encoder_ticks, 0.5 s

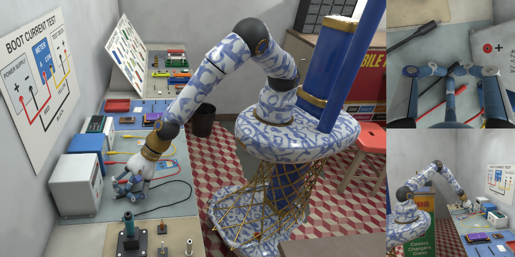R joints -24 52 -20 97 95 8 -18, 685 89 12, 56 2 -83, 43 -86 27, 16, tips 0 -16 133, 14 7 133, -14 8 133. Torso joints 520. Base. Camera 742 639 622, -37 -74 -56, -91 42 5
1773,2635,1824,3147,3133,2134,1848,16,0,-16,133,14,7,133,-14,8,133,520,0,0,2048

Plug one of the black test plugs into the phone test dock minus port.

1763,2658,1809,3135,3194,2143,1802,0,0,-12,133,9,5,132,-9,5,132,520,0,0,2048
